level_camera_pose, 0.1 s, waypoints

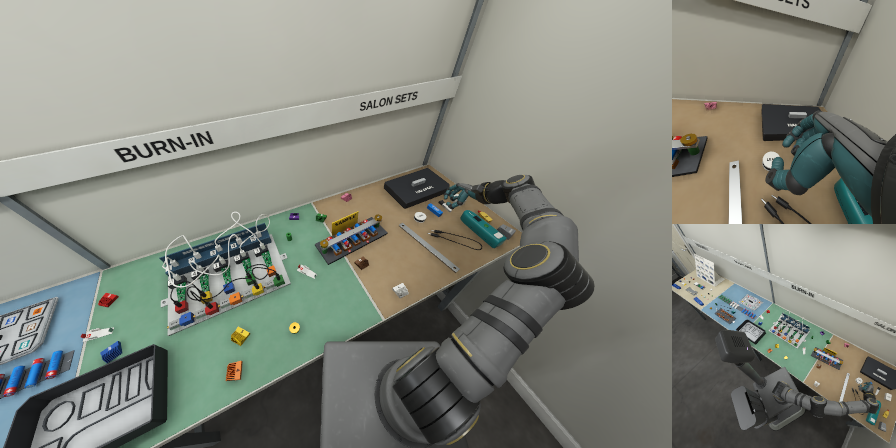R 378 529 574, -55 84 5, 9 1 100, 10, tips 15 24 91, 14 55 92, 5 37 62. Base. Head 0 48. Camera 699, 0 74 67, 100 0 0
R595632394445584505509501600010t500500500i500500500m500500500 B500500500 E500500

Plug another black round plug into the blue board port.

Ri500499499m500500499 B519461467 E498501
